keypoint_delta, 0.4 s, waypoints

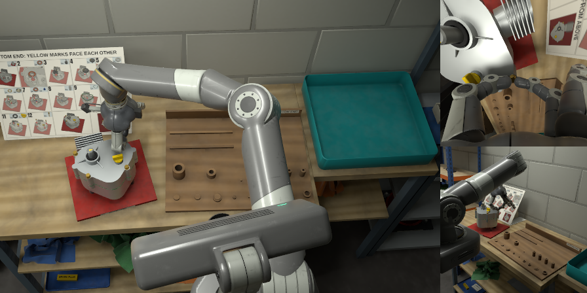R -233 1277 851, 0 100 1, 12 -1 99, 4, tips 0 -16 158, 30 116 164, 0 12 160, -30 120 161. Base. Camera 1441, 4 84 54, 100 -4 0

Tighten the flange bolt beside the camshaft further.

R500506500500501504499501495t500506497i500502498m500492496r500494504 B500500500
